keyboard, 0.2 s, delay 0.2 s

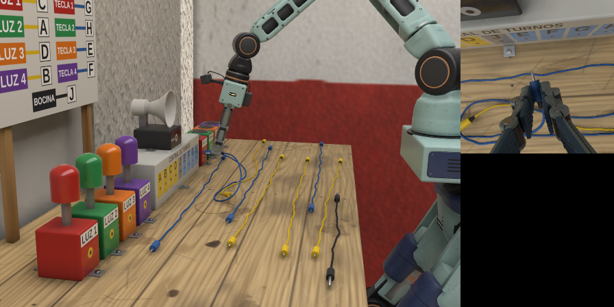R -30 302 1426, -26 97 -1, 1 2 100, 12. Base. Camera 1205, 0 22 98, 100 -1 0

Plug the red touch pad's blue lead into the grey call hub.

> a7 f20 w19 e3 x12
